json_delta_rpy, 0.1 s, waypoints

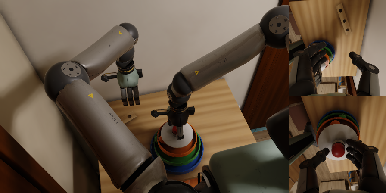R 451 113 184, 0 1 -100, 99 -12 0, 46, tips 0 -32 145, 23 30 146, 0 31 147, -23 30 146. L 604 256 264, -1 0 -100, 99 -15 -1, 62, tips 0 40 145, 23 -39 147, 0 -39 147, -23 -38 147. Base. Camera -56 273 1101, 60 -6 -80, -21 -97 -8

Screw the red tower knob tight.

{"right": {"position": {"x": -0.2, "y": 0.3, "z": 0.1}, "rotation": {"roll": 0.0, "pitch": 0.0, "yaw": -0.4}, "thumb": {"thumb_x": 0.0, "thumb_y": 0.8, "thumb_z": 0.0}, "index": {"index_x": 0.0, "index_y": -0.8, "index_z": 0.0}, "middle": {"middle_x": 0.0, "middle_y": 0.8, "middle_z": -0.1}, "ring": {"ring_x": 0.0, "ring_y": -0.8, "ring_z": 0.0}}, "left": {"position": {"x": -0.1, "y": 0.1, "z": 0.1}, "grip": 0.50, "thumb": {"thumb_x": 0.0, "thumb_y": 0.7, "thumb_z": 0.0}, "index": {"index_x": 0.0, "index_y": 0.7, "index_z": 0.3}, "middle": {"middle_x": 0.0, "middle_y": -0.6, "middle_z": -0.1}, "ring": {"ring_x": 0.0, "ring_y": -0.4, "ring_z": 0.0}}, "base": {"forward": 0.4, "left": -0.1, "turn_left": 0.0}}
